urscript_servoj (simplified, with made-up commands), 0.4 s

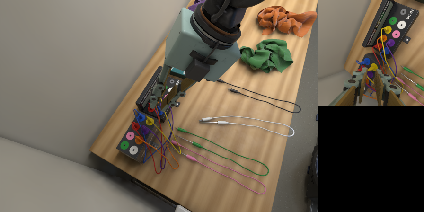R joints -17 48 89 -145 -17 53, 994 360 192, 41 30 -86, -81 -32 -50, 20. Torso joints 183. Base. Camera 825 552 615, 34 -36 -87, -87 -47 -14
servoj([-0.3037, 0.8319, 1.5566, -2.5375, -0.2933, 0.9237])
rq_move(226)
set_torso([0.183])
set_base([0.000, 0.000, 0.0000])

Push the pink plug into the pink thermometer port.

servoj([-0.4318, 0.7511, 1.8559, -2.5899, 0.1936, 0.6420])
set_base([0.000, 0.000, -0.0003])
